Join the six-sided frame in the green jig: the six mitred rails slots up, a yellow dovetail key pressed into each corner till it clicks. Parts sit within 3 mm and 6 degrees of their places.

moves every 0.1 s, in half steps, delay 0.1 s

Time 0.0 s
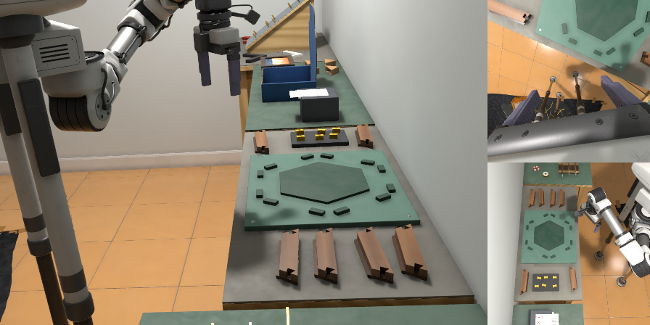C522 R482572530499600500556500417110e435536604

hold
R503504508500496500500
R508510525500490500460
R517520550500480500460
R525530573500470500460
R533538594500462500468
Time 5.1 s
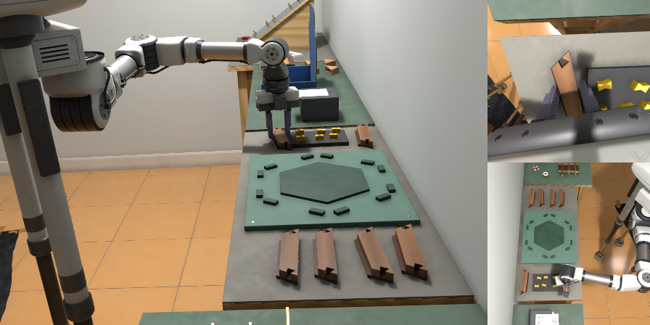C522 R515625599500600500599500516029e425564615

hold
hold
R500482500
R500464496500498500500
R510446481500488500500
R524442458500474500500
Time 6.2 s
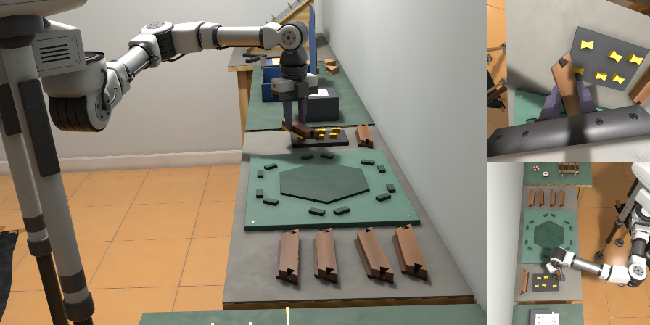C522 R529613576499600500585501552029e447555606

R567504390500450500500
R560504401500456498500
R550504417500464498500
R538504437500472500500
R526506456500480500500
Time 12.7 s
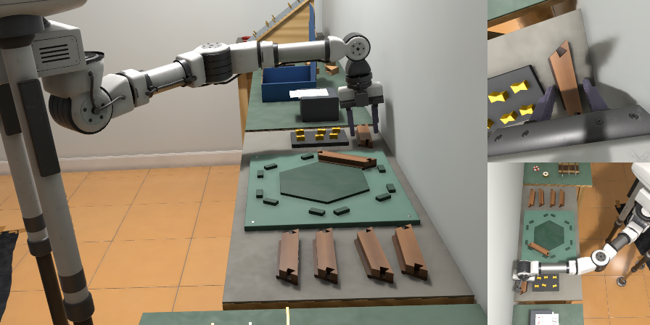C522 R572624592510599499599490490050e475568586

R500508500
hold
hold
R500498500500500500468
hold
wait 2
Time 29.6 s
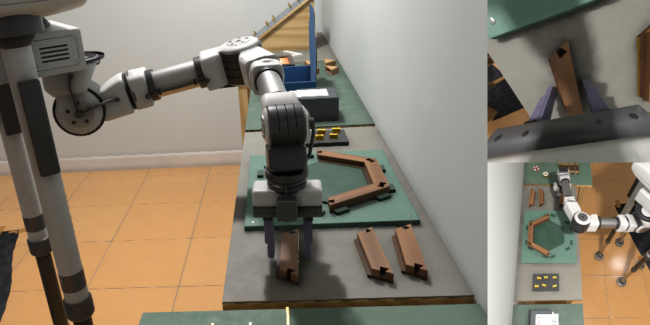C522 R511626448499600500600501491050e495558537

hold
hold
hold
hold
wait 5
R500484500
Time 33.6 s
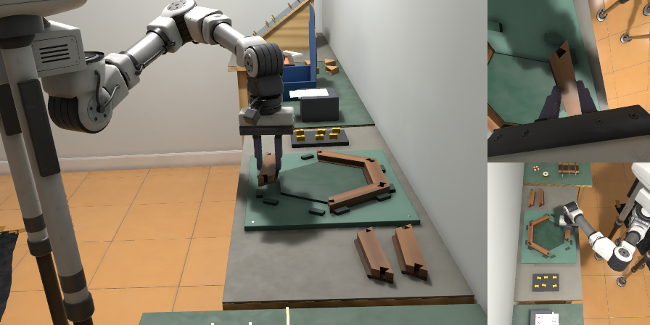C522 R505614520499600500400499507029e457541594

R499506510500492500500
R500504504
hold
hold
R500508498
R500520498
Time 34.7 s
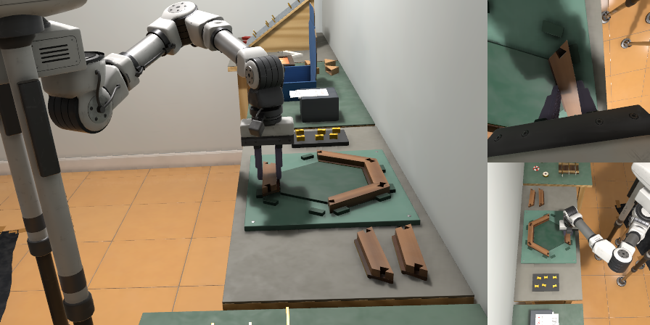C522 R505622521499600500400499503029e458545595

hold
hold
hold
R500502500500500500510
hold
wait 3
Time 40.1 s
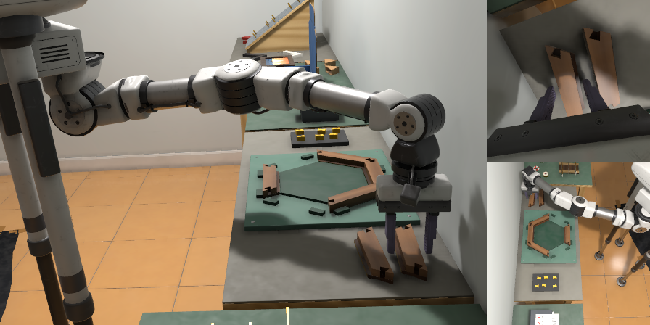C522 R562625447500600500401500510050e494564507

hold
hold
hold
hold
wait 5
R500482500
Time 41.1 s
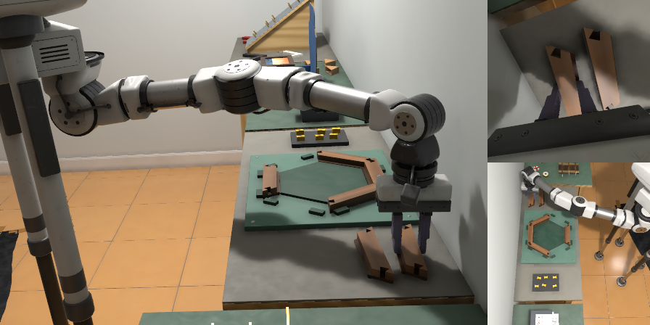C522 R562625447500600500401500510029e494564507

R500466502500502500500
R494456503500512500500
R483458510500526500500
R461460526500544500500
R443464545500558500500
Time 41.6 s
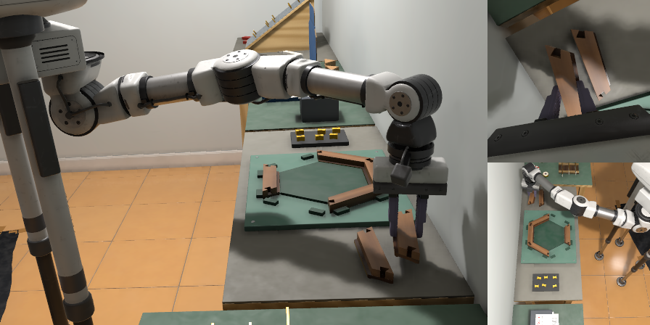C522 R558616449500600501404500527029e495558514

R432476556500566500500
R430490561500570502500
R430498561500572502500
R433500564500572502500
R438500562500572500500
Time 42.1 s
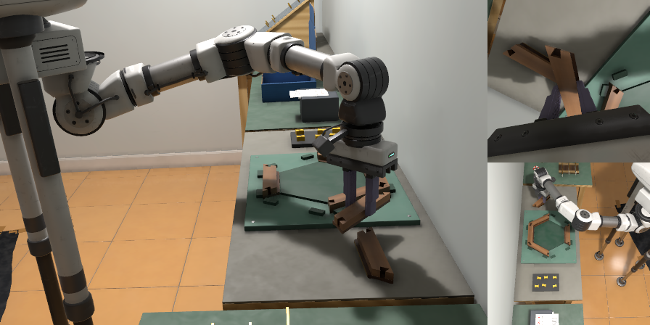C522 R540613465500600500437500578029e493552542

R444500563500572500500
R448502561500572502500
R452502562500572502500
R458502560500572500500
R462500561500572500500
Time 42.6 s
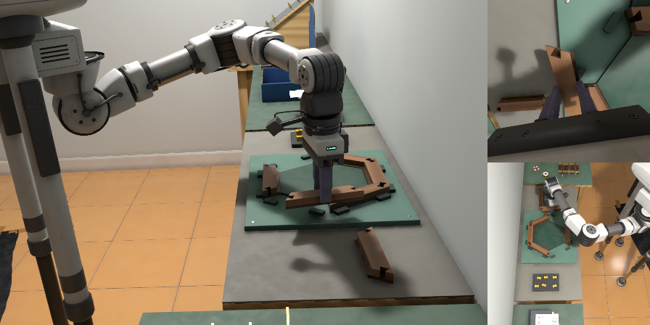C522 R527613480500600500497500600029e487552562

R466502561500570500500
R470504557500568500500
R475506548500556502500
R480506536502542502500
R488506523502524500500
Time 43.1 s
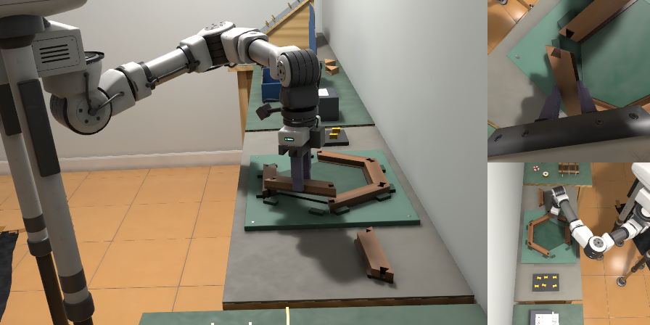C522 R520614494499600500549501587029e481554575

R495506512500510500500
hold
R500502500
hold
hold
R500508498e504512498
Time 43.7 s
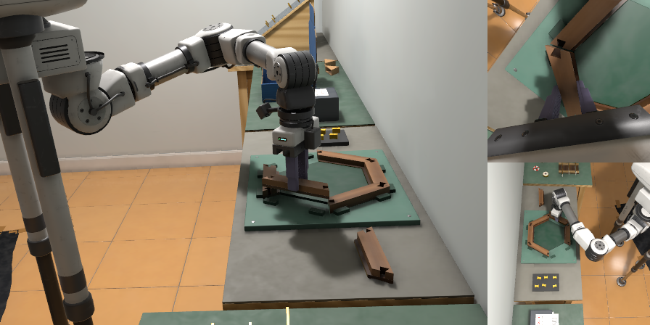C522 R519615495499600500552501585029e480555577

R498520496500502500500
R498528498
R500530500
R502526500
R500520500
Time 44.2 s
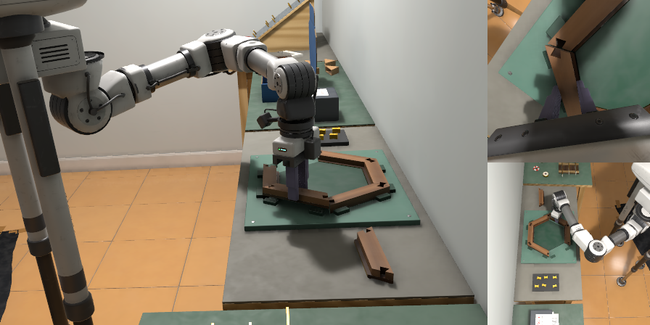C522 R519621495499600500553501585029e481559577

hold
R498504500500500500500
hold
hold
R500500498500500500510
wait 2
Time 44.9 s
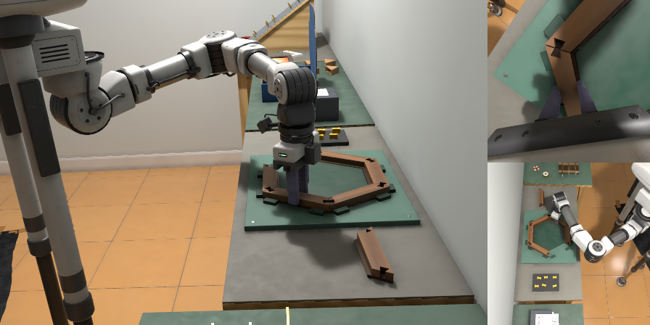C522 R519623495499600501553500585029e481559576

hold
hold
R500500500
R500492500
R500476500
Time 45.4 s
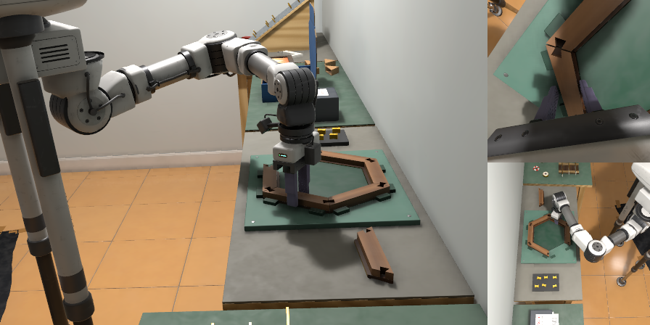C522 R519623495499600500553500585039e481559576

R505464490500506500511
R515460473500520500500
R532468445500534500500
R547480414500550500500
R557494393500558500500
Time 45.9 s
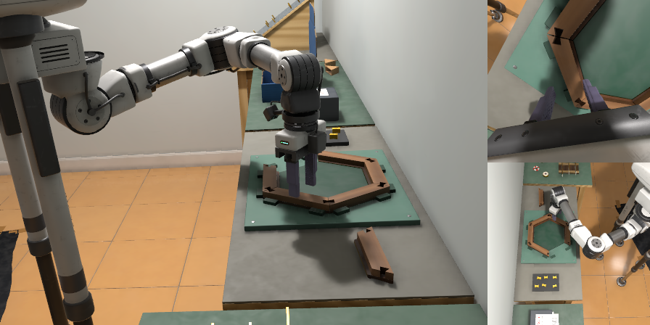C522 R523614487499600500567500574050e486557566

R561500385500562500500
R561504387500562500500
R559504389500560498500
R554510399498554498500
R547516414498548498500
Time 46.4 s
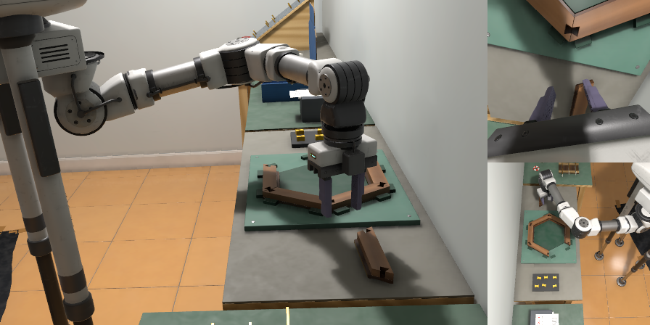C522 R539614458499600501596500529050e496560534

R536522437498538498500
R524526458500528498500
R514526479500518498500
R507518491
R504510498
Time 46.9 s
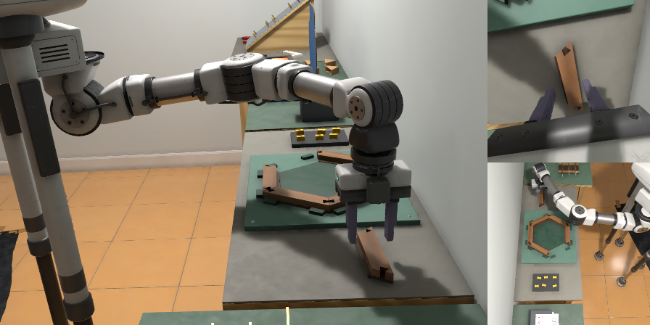C522 R545620446500600501600500502050e496564521

hold
hold
hold
R500502500
R500506500
R500510500
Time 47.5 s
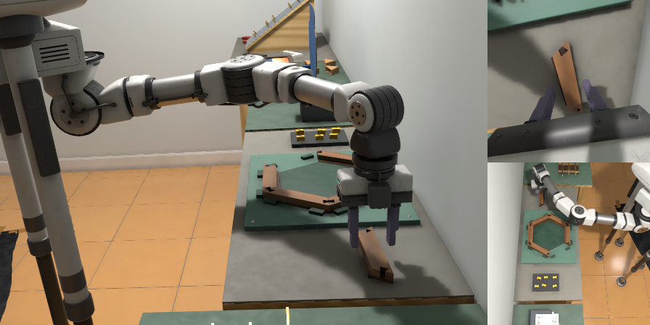C522 R546621446500600501600500502050e496565521

R500512500
R502512500
R502512500
R500512498
R500512498
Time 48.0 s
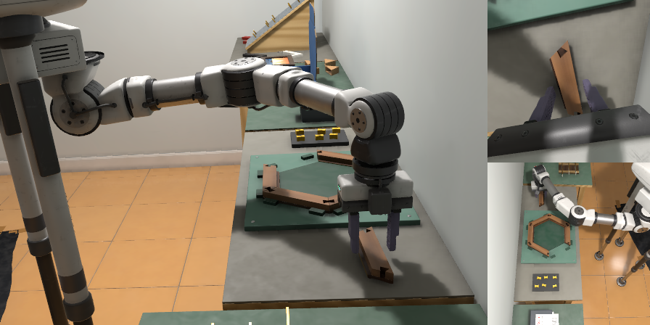C522 R546624446500600501600500503050e497566521

R500508500
hold
hold
R500500500500502500468
hold
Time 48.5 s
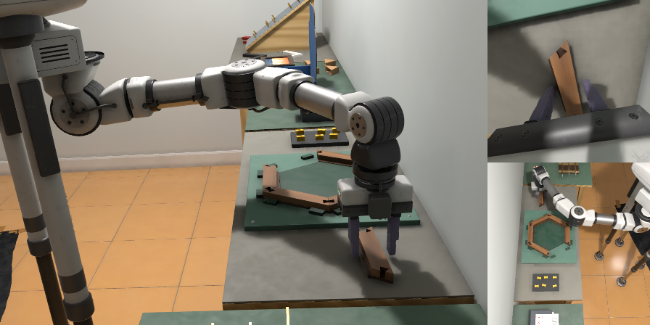C522 R546625446500600501600500502050e497567521

hold
hold
hold
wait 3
R500484500
R500468502500498500500
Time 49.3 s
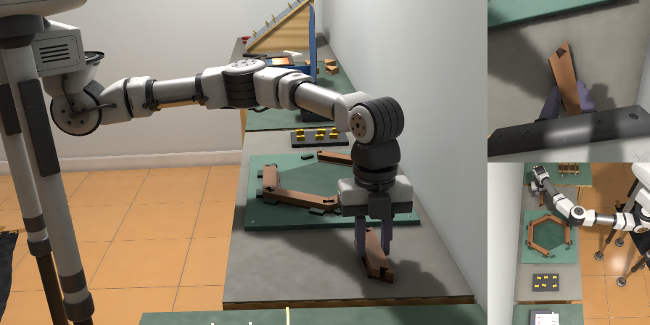C522 R546625446500600501600500502029e497566521

R497454508500488500500
R494450522500476502500
R487456555500460502500
R479466588500446500500
R473482610500436500500
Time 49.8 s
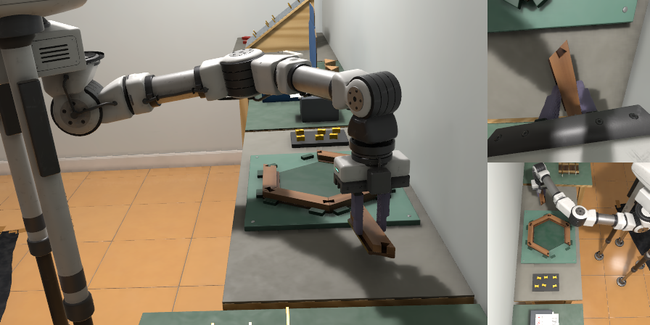C522 R544614453500600501597500523029e496560533

R470494618500432500500
R468500619500432502500e472496620
R468500619500432502500
R468502621500430502500
R470502622502430502500
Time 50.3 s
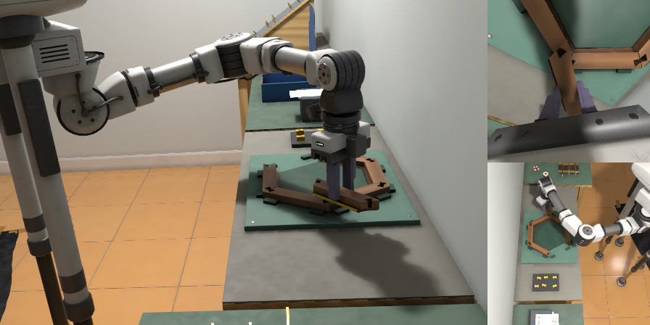C522 R536613484500600500567500574029e488557564

R470502620502432502500
R470502620500432502500
R470500620500432500500
R470500620500432500500
R468502617502432500500
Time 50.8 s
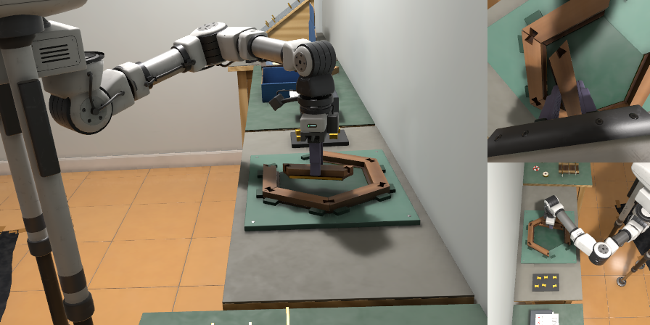C522 R528613515500600500512500599029e470554588

R471502614502434502500
R474502600500442502500
R478504584500452502500
R484506563500464500500
R490506543502474500500
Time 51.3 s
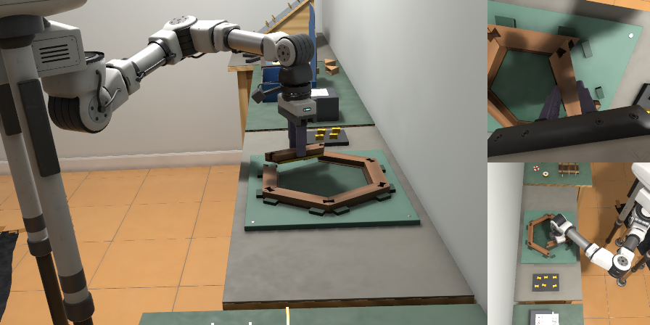C522 R521614541499600500461500592029e453552601

R493504525502486500500
R497504514
hold
hold
hold
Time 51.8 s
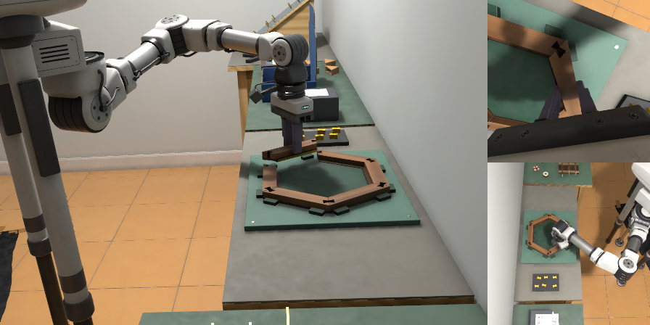C522 R520615546499600500453499588029e451552603

R502510498
R502520496
R502528496
R500528496
R500524498e502518504
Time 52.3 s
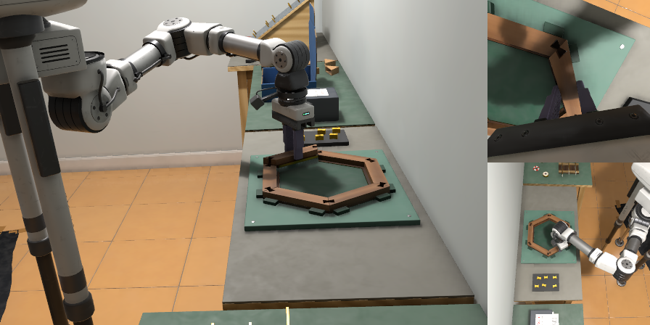C522 R521620545499600500453499588029e452554603

R500518500
R500510500
hold
hold
R500502500498502500510
hold
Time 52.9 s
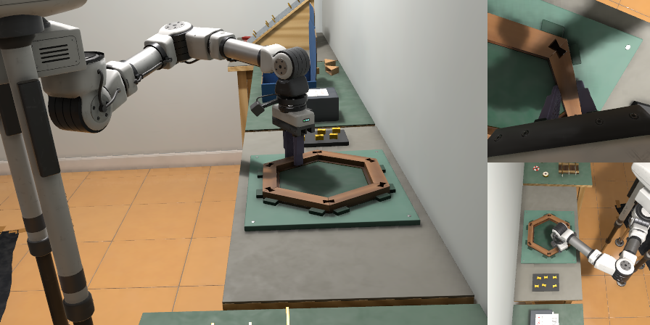C522 R521622545499600500453500588029e452556603

R500502500500500500500
hold
hold
R500500500
R500492500
R500478500
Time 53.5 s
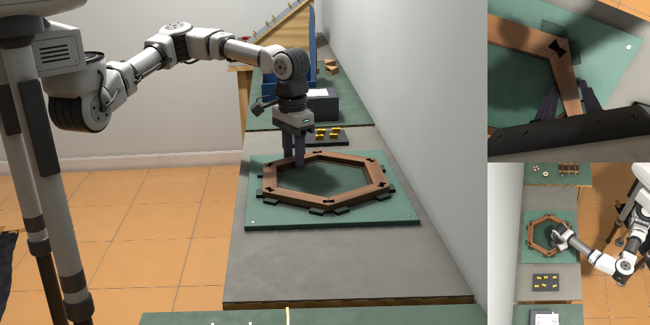C522 R520623545499600500453500588039e452556603

R506466517500494500491
R518464542500484500500
R533472574500474500500
R543486599500466500500
R549498613500462500500
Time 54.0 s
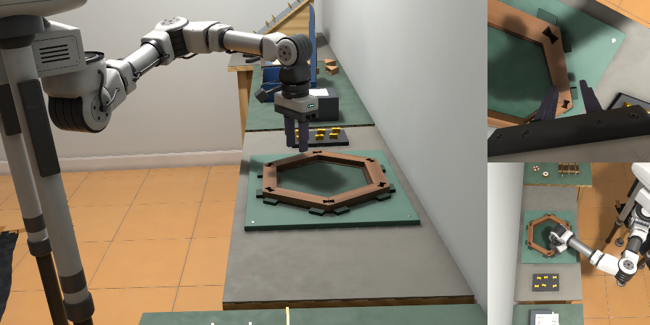C522 R525615555499600500442500581031e449553604

R551502616500460500500
R551504614500460500500
R549504611502462500500
R544506601502466500500
R536508584502470500500
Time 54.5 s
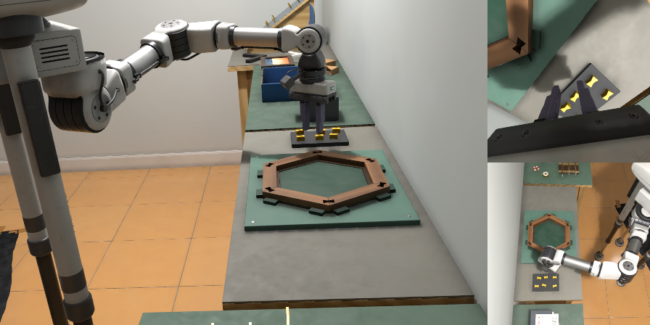C522 R538616585499600500417499556030e451555604

R528512565500476498500
R522518544500484498500
R513518527502490498500
R507512511
R502506504
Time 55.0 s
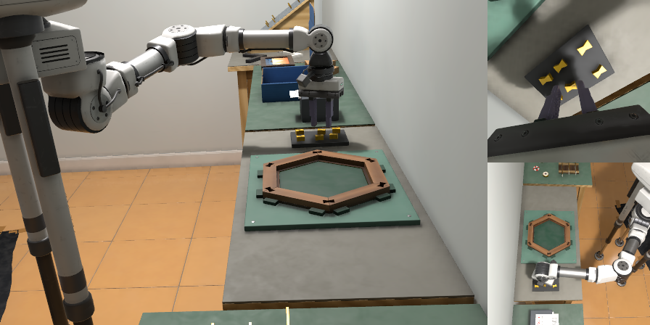C522 R544619598499600500409499542030e454558603

R500502500500500500500
hold
R500500500
hold
R500502502500494500500
R500506504500484500500
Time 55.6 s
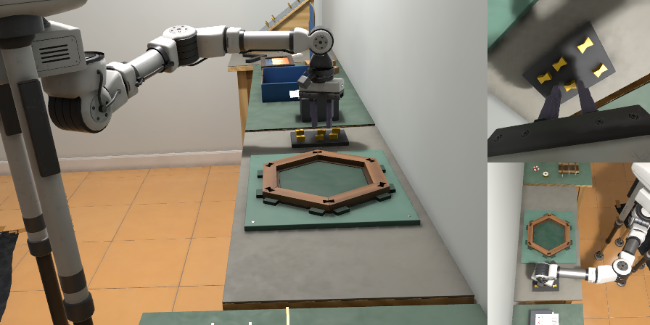C522 R544620598500600500409500541030e454558603

R500510504500478500500
R500512504500482500500
R500512502500490500500
R500512502500494500500
R500510500
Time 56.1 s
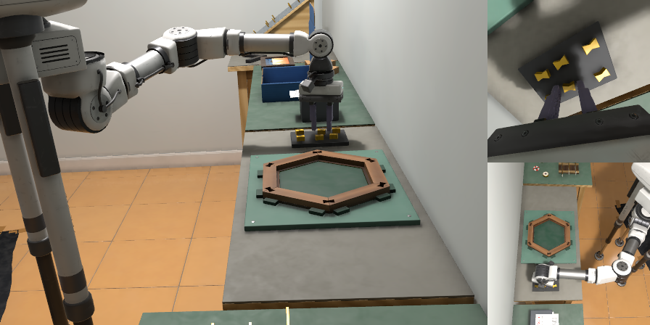C522 R544623599499600500404499529030e454559603

R500506500
hold
R498500500500500500479
hold
hold
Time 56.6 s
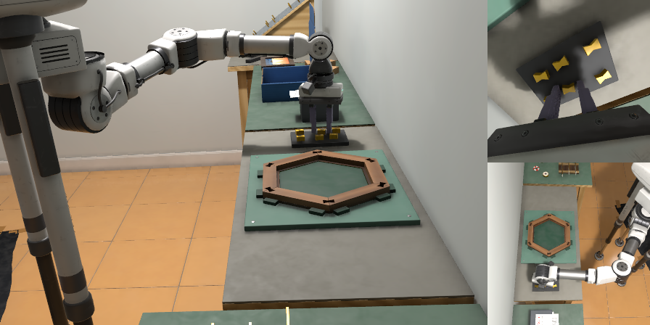C522 R543624599499600500404499528029e454560603

hold
hold
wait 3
R500484500
R498466496
R489450471500508500500
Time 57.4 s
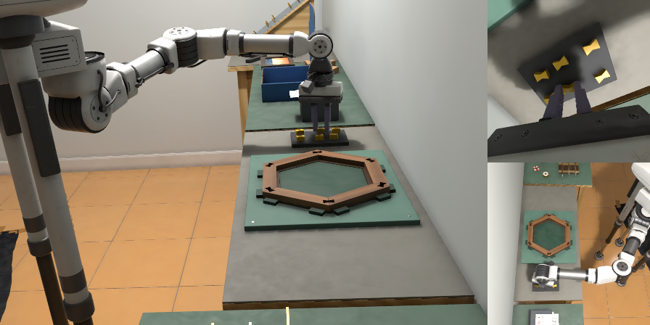C522 R543620599499600500404500528020e453558603

R478450442500518500500
R463466410500524502500
R455484389500528502500e483486506
R451498381500528500500
R452502379498528500500
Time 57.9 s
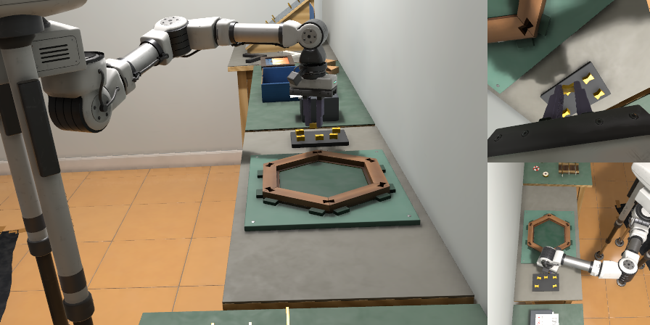C522 R534613576500600501412499547020e449552604

R450502379498528502500
R450502379500530502500
R452502379500530500500
R452502377498528500500
R452500379498528500500
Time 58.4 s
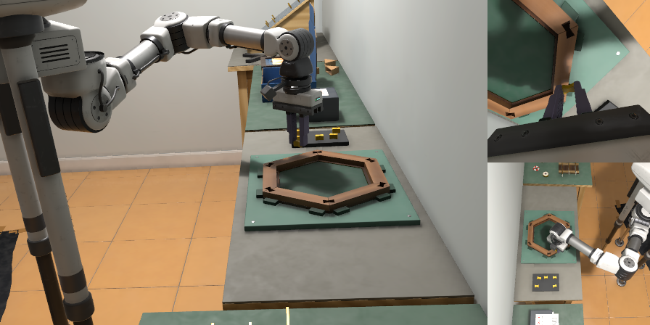C522 R521613544500600501427499568020e452549601

R452502379498528502500
R451502381500528502500
R453502385500528500500e550500463
R460502400498524500500
R466502418498520500500
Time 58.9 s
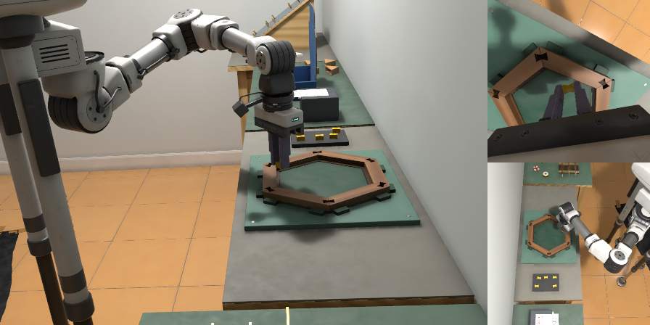C522 R509614515499600500446499584020e464548592

R476504439500514500500
R482504456500510500500
R491504473
R495504487
R498504496
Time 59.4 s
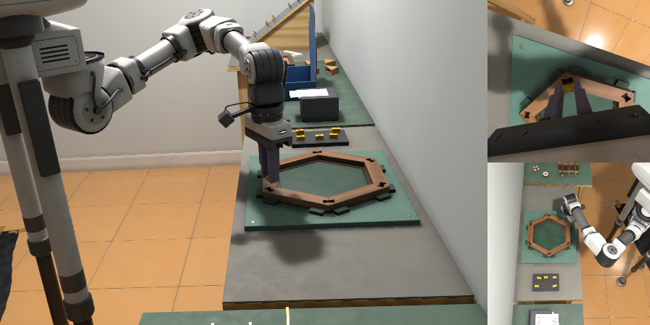C522 R505615504499600500452499588020e469548587

hold
R500500500500502500500
hold
hold
R500508500
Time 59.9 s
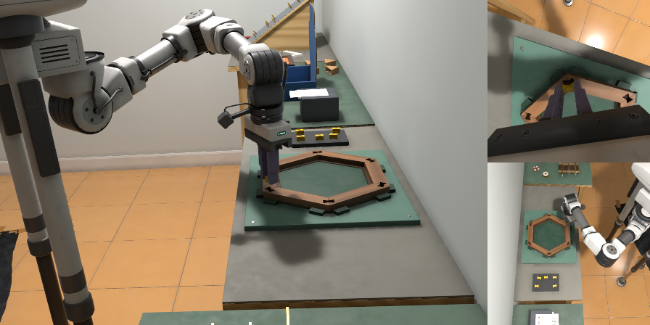C522 R505615504499600500453500588020e469548587

R498516498
R498520498
R498516498
R500514500
R500512500
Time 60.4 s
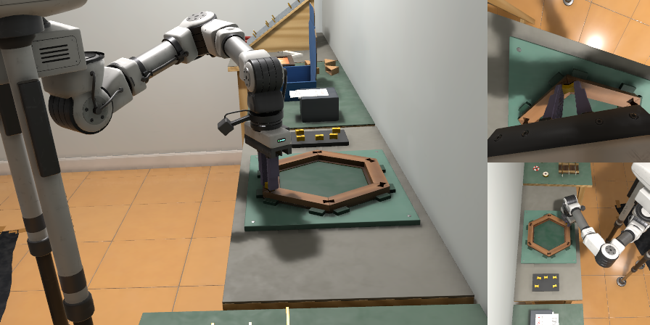C522 R505619504499600500453500588020e470549587

hold
hold
hold
R500500500500500500510
R500500500500500500507
hold
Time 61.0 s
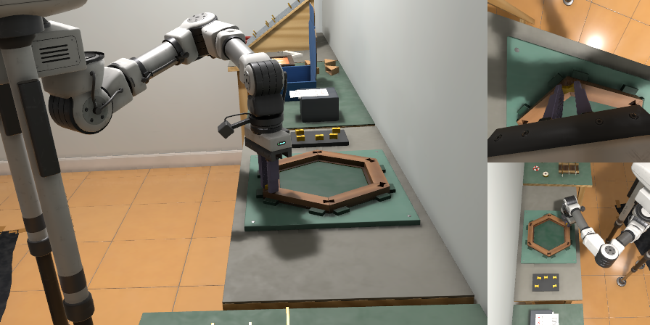C522 R505620504499600500453499588027e470550587

hold
hold
R500494500
R500488500500500500473
R500488500
hold
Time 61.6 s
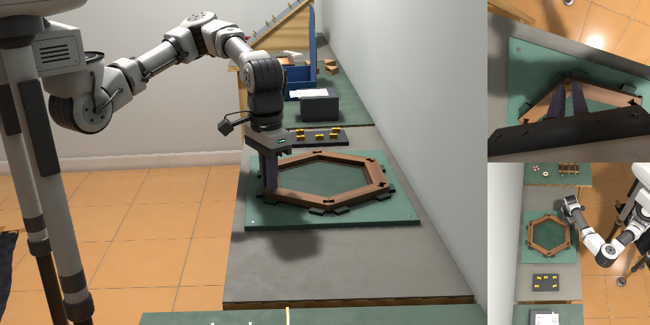C522 R505618504499600500453500588000e470549586

hold
R500502500
R500510500
R500516500
R500518500
